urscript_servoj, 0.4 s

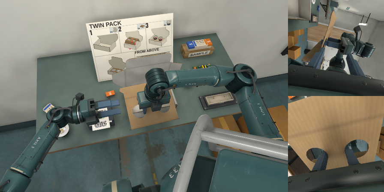R joints 92 9 -81 98 -87 99 -91, 384 37 204, 0 -1 -100, 0 -100 1, 44. L joints 54 73 -66 107 -8 60 -8, 398 168 253, -3 -100 1, 1 1 100, 60. Torso joints 425. Base. Camera 67 185 930, 46 -16 -87, -24 -97 5
servoj([1.6030, 0.1561, -1.4110, 1.7038, -1.5195, 1.7360, -1.5910]) # right
rq_move(154) # right
servoj([0.9406, 1.2683, -1.1463, 1.8611, -0.1433, 1.0397, -0.1387]) # left
rq_move(115) # left
set_torso([0.425])
set_base([0.000, 0.000, 0.0000])

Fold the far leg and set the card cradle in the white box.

servoj([1.6027, 0.1566, -1.4108, 1.7050, -1.5199, 1.7349, -1.5902]) # right
rq_move(177) # right
servoj([1.1328, 0.9828, -1.1935, 1.5619, -0.2393, 1.0647, 0.0154]) # left
set_base([0.000, 0.000, 0.0001])
